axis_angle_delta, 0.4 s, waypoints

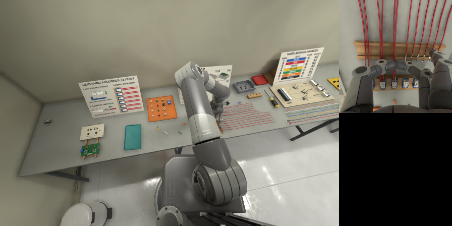R 566 -183 33, -7 -3 -100, -98 -19 7, 0, tips 0 -9 158, 30 95 176, 0 8 161, -30 95 176. Base. Camera 9 157 986, 53 0 -85, 1 -100 0

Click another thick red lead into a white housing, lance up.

position: -0.4 0.8 -0.2; thumb: 0.0 1.6 -1.2; index: 0.0 0.0 0.0; middle: 0.0 -2.8 -2.1; ring: 0.0 0.0 0.0
